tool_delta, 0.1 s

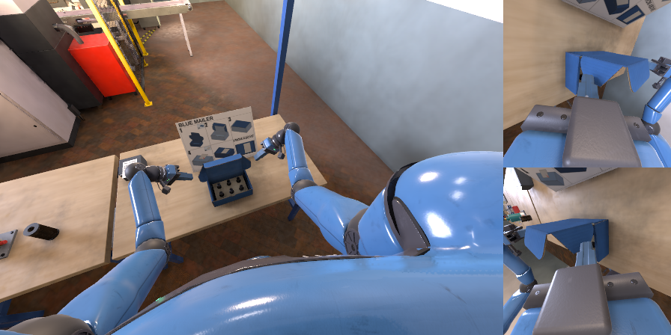R 28 711 543, -69 71 -15, 65 70 29, 0. L -299 712 425, 63 71 33, 68 -70 20, 0. Base. Head -17 56. Camera 881, 0 83 56, 100 0 0

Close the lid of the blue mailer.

R500500500 L501500500500500500501 B500500500 E501500
